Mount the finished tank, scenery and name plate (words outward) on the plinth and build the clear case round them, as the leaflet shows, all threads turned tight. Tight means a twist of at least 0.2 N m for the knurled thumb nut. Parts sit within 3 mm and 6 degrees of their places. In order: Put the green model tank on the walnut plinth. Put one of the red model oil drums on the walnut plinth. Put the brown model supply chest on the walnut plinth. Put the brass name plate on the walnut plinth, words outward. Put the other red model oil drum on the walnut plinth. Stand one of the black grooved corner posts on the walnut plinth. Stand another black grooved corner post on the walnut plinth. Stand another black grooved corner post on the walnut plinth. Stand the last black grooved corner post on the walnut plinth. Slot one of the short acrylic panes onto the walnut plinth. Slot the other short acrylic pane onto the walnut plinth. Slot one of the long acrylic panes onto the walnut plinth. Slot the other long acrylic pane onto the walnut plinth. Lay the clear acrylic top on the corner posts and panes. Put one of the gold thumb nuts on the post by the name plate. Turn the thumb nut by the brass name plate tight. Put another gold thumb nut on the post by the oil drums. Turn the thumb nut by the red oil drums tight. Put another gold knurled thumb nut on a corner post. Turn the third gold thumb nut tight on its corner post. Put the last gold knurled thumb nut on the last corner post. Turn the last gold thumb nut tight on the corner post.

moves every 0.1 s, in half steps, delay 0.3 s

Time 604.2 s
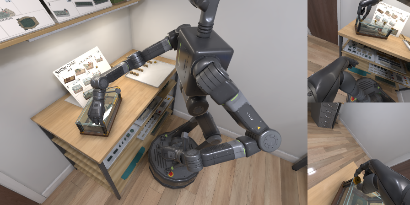C544 R428672379498600496490496401004t503532624i525559625m507544571r490542563l479540557e471626470 L521690357513566574598479502096t515512623i521394624m504394625r487393622l472396602e613639337

hold
Rt505511497i499492497
Rt501501499i499502500
Rt500495499i499508500
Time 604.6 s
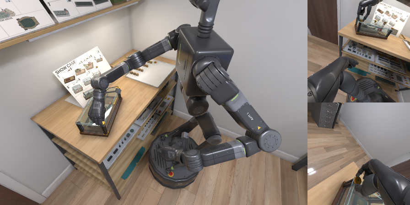C544 R429672379498600496490496401009t511529624i518562625m507544571r490542563l479540557e471626470 L522690357513566574598479502096t515512623i521394624m504394625r487393622l472396602e613639337

hold
hold
hold
hold
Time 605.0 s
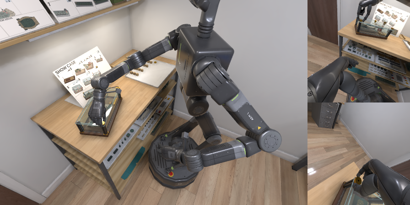C544 R429672379498600496490496401012t515527624i515565625m507544571r490542563l479540557e471626470 L522690357513566574598479502096t515512623i521394624m504394625r487393622l472396602e613639337

hold
R500500502t500500501m500500502r500499501l500500501
Rm499499503l500500502
Rm499500502r500500502
R499494504m499500501r500500502
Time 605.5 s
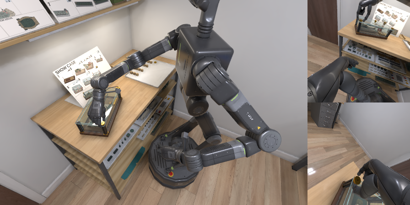C544 R428672379497600496490496401018t515524623i515570625m507544571r490542563l479540557e471626470 L521690357513566574598479502096t515512623i521394624m504394625r487393622l472396602e613639337

R497488504m500500501r500499501l500499501
R495484505502500500500r500499501
hold
hold
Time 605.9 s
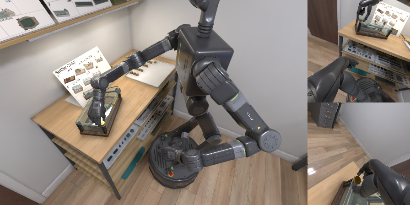C544 R428671379497600496490496401018t515524624i515570625m506544574r490541566l479540559e471625470 L521690357513566574598479502096t515512623i521394624m504394625r487393622l472396602e613639337

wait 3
Rt500496501i500505502m500500503
Rt500485502i500516502m499505522
Rt501477501i505525501m497528544
Rt501471498i508523499m498548545
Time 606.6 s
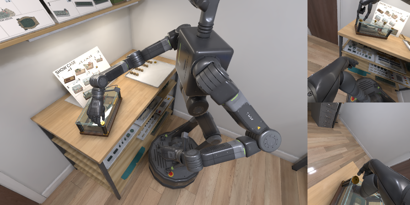C544 R428670379498600497490497401017t515524624i515570625m506543574r490540566l478539559e470624470 L521690357513566574598479502096t515512623i521394624m504394625r487393622l472396602e613639337

Rt501478497i506519497m499556527
Rt500486498i505511498m503537508
Rt500493499m503518500
Rm502506499
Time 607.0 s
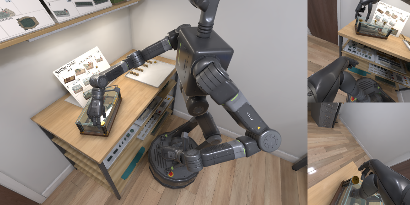C544 R428670379498600497490497401063t515502626i519595627m503567618r490540566l478539559e470624470 L521690357513566574598479502096t515512623i521394624m504394625r487393622l472396602e613639337

Ri500501500
hold
Rm500501500
hold
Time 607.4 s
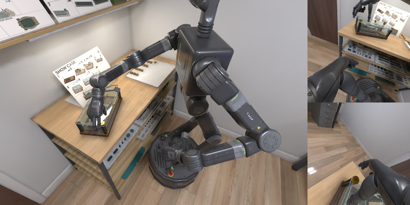C544 R428670379498600497490497401096t515488623i524605624m506605625r490540566l478539559e470624470 L521690357513566574598479502096t515512623i521394624m504394625r487393622l472396602e613639337

Rt499508502i500497501m500497500
Rt499514502i500492501m500491500
Rt500516501i500488501m500488500
Rt500512500m500488500
R500500502t500509499m500488500
Rt500511500i500494499m500488500
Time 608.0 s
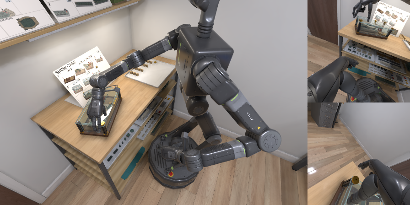C544 R428670379498600497490497401092t515494624i523601626m506603625r490540566l478539559e470624470 L521690357513566574598479502096t515512623i521394624m504394625r487393622l472396602e613639337

Rt500515500i500491499m500488500
Rt500513500i500490499m500488500
Rt500509500i500489500m500488500
R500500502t500501500i500488500m500495500
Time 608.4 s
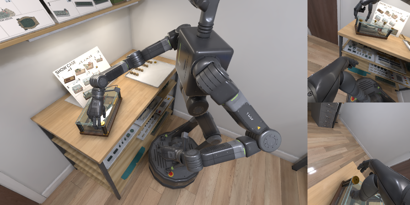C544 R428670379498600497490497401064t515509624i523591626m506587625r490540566l478539559e470625470 L521690357513566574598479502096t515512623i521394624m504394625r487393622l472396602e613639337

Rt500501500i500490500m500495500
Rt500501500i500495500m500498500
Ri500501500
R498500502t501508499i500498500m500496499r500500498l501500499
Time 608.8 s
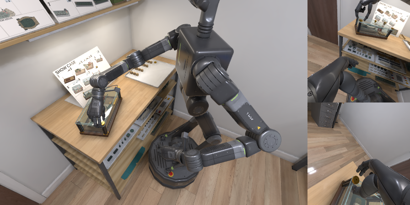C544 R428670379498600497490497401038t515522624i523577625m506573625r490540566l478539559e470625470 L521690357513566574598479502096t515512623i521394624m504394625r487393622l472396602e613639337

Rt500501500i500499500m500499500r500499500l501500500
Rr500500501
R500500502m500502500r500500501l500500501
R500502502m500501500
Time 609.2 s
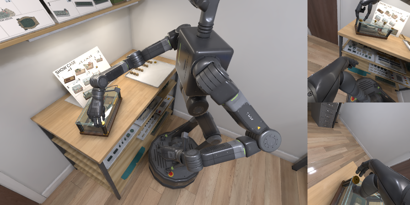C544 R428671379498600497490497401030t515526624i523572625m506569625r490540565l479539559e470625470 L521690357513566574598479502096t515512623i521394624m504394625r487393622l472396602e613639337

R500506502t500499500
R500506502
R500504502
R498502502
hold
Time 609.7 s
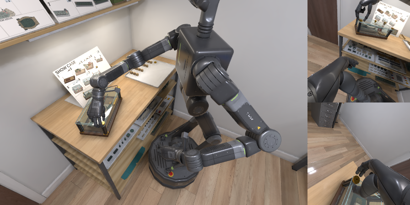C544 R428672379498600497490497401033t515523624i523571625m506571625r490540566l479539560e471625470 L521690357513566574598479502096t515512623i521394624m504394625r487393622l472396602e613639337

hold
Rt500503500i500498500m500498500
Rt500505500i500496500m500496500
Ri500495500m500496500
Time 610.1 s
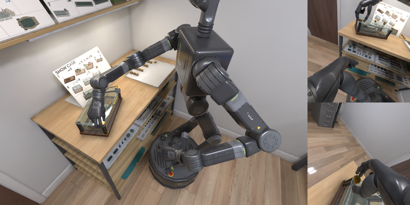C544 R428672379498600497490497401033t515523624i523571625m506571625r490540566l479539560e471625470 L521690357513566574598479502096t515512623i521394624m504394625r487393622l472396602e613639337

Rt500504499i500498500m500498500
Rt501513497i500494499m500494498r500500497l500500498
Rt502520494i499491497m500491497
Rt501513496i499493498m500494498r500500497l501500497
Rt500509498i499495499r500500497
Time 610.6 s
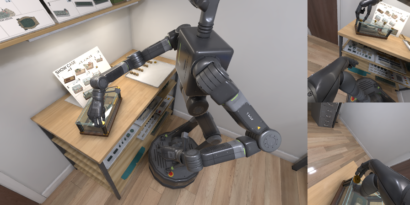C544 R428672379498600497490497401024t515528624i523567625m506567625r490540566l479539560e471625470 L521690357513566574598479502096t515512623i521394624m504394625r487393622l472396602e613639337

Rt500506498i499497499m500497499r500500497l501501498
Rt500505499r500500497l500500498
Rt500504500i500498500m500498500r500500497l500500498
Rt500503500m500499500r500501498l500500498
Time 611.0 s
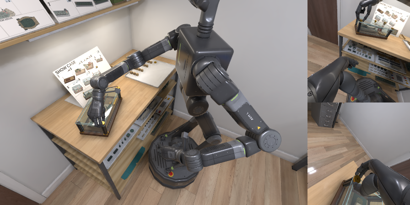C544 R428672379498600497490497401019t515531624i524565625m507565625r490540562l479539556e471625470 L521690357513566574598479502096t515512623i521394624m504394625r487393622l472396602e613639337

Rt501511497i500494499m499495499l500501499
Rt502523492i498489497m499489496r499502499
Rt504532486i498484494m499484493l500501499
Rr499501498l500501498
Rt504532486i498482494m500484493r500501498
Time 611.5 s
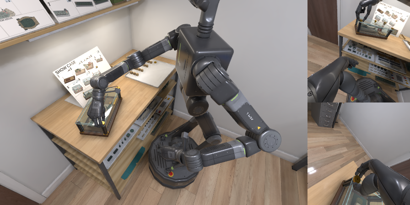C544 R428672380498600497490497401018t515532624i524565625m506564625r490542558l479541553e471625470 L521690357513566574598479502096t515512623i521394624m504394625r487393622l472396602e613639337

Ri497483494
Rr500501499
Rl500500499
hold
Rt503532485l502498502
hold
Rl502498502
Rl501498502
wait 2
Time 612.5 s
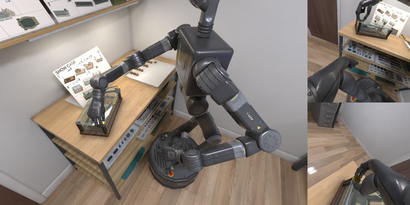C544 R428672380498600497490497401017t516532624i524564625m507564625r490543557l479540553e471625470 L521690357513566574598479502096t515512623i521394624m504394625r487393622l472396602e613639337

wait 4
R500498502498508498500
R502498502498514498500
R502498502498518500500
R502498502498518500500
R502498502498518500500
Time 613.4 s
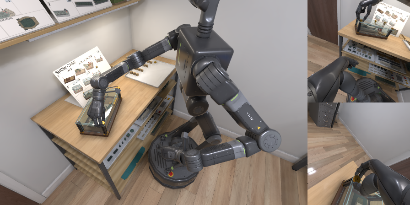C544 R428672380498600497487497401017t515532624i524564625m507564625r490543557l480538554e471626470 L521690357513566574598479502096t515512623i521394624m504394625r487393622l472396602e613639337

R502498502500516500500
R500498502500516500500
R500498502500518500500
R501498504498518500500
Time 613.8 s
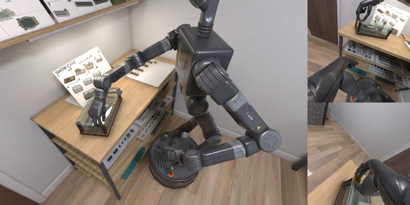C544 R428672380497600496475496403017t512532623i524564625m507565625r490543557l480538554e471627473 L521690357513566574598479502096t515512623i521394624m504394625r487393622l472396602e613639337

R501498504498516500500
R501498504500512500500
hold
hold
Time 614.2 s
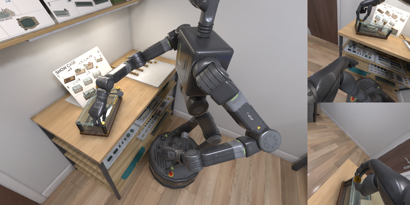C544 R429672379497600496464495407017t510533623i524563625m507566625r490543557l480538554e472628474 L521690356513566574598479502096t515512623i521394624m504394625r487393622l472396602e613639337

hold
R501498504500506500500
R501498504500514500500
R501498504500520500500
R501498504500520500500
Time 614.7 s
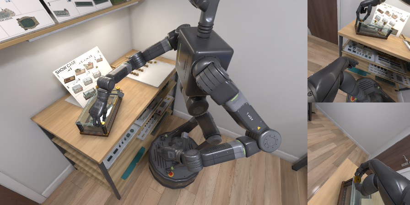C544 R429672379497600496460495408016t509533623i525563625m507566625r490543557l480538554e472629474 L521690356513566574598479502096t515512623i521394624m504394625r487393622l472396602e613639337

R502498504498520500500
R502498504498520500500e500502502
hold
hold
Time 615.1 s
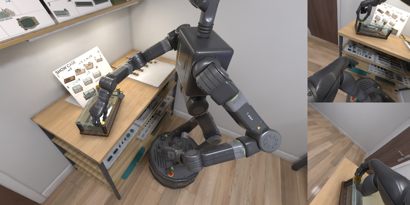C544 R429672379496600496451495413016t508534623i525563625m507566626r490543557l480538554e472630475 L521690356513566574598479502096t515512623i521394624m504394625r487393622l472396602e613639337

hold
R501498504500508500500
R501498504500512500500
R501498506500514500500
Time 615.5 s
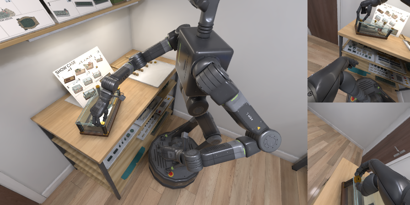C544 R429672379495600496444494418016t507534622i525563625m507567626r490543557l480538554e473630475 L521690357513566574598479502096t515512623i521394624m504394625r487393622l472396602e613639337

R501498506500516500500
R501498504500516500500
R501498504500514502500
R501498504500510502500
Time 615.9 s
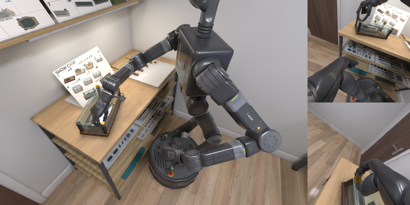C544 R429672379495600496439494421016t507534622i525563625m507567626r490543557l480538554e473631475 L521690356513566574598479502096t515512623i521394624m504394625r487393622l472396602e613639337

hold
hold
R501498506502506498500
R501498506500512500500
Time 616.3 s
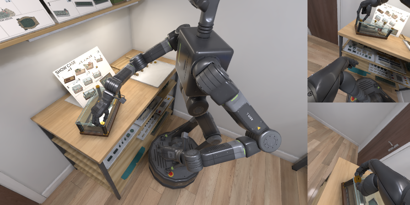C544 R429672379494600496432492427015t507535622i525563625m507568626r490543557l480538554e474632474 L521690357513566574598479502096t515512623i521394624m504394625r487393622l472396602e613639337

R501498504500516500500
R501498504500516500500
hold
hold
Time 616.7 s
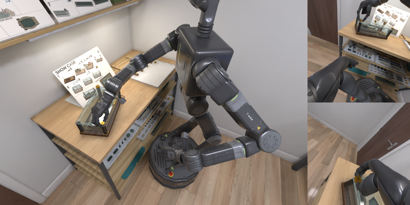C544 R429672379494600496430493429015t507535622i525563625m507568626r490543557l480538554e474632474 L521690356513566574598479502096t515512623i521394624m504394625r487393622l472396602e613639337

hold
R501498506500508500500
R501498506500512500500
R501498504500516500500
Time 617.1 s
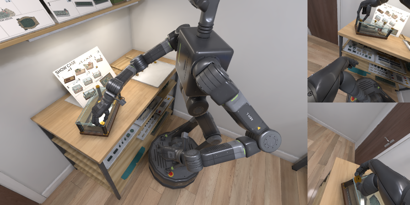C544 R429672379493600496425493434015t506535622i525562625m507568626r490543557l480538554e475633473 L521690356513566574598479502096t515512623i521394624m504394625r487393622l472396602e613639337

R501498504502514500500
R501498506502510500500
hold
hold
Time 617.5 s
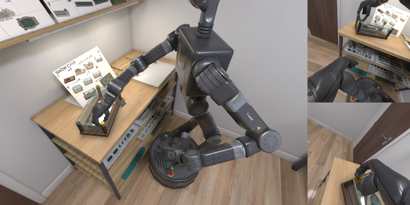C544 R429672379493600496421492440015t506535622i525562625m507568626r490543557l480538554e475634472 L521690356513566574598479502096t515512623i521394624m504394625r487393622l472396602e613639337

R501498506500508500500
R501498504500514500500
R501498504500516500500
R501498504502514500500
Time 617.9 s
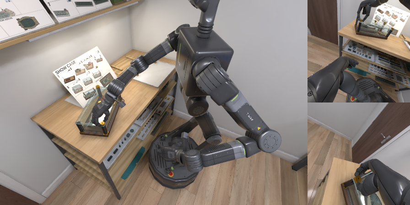C544 R429672379493600497419492442015t506535622i525562625m508568626r490543557l480538554e475634471 L521690356513566574598479502096t515512623i521394624m504394625r487393622l472396602e613639337

R501498506502510500500
hold
hold
R501498506500508498500
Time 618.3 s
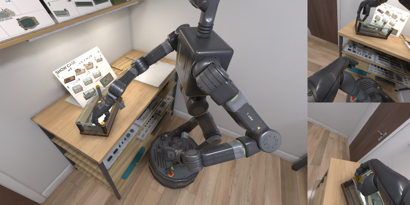C544 R429672379492600498414492449015t506535622i525562625m508568626r490543557l480538554e476635469 L521690357513566574598479502096t515512623i521394624m504394625r487393622l472396602e613639337

R501498506500512498500
R501498504500516500500
R501498504502516500500
hold
